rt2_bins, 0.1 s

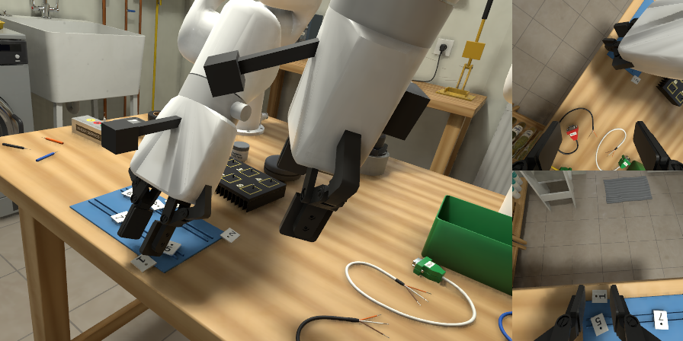R 587 -29 55, 51 0 -86, -1 -100 0, 33. L 545 127 160, -2 -24 -97, -77 -61 17, 89. Camera 819 267 304, -75 -52 -40, -62 77 15

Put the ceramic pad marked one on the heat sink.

0 128 128 128 128 128 128 159 128 128 128 128 128 128 0
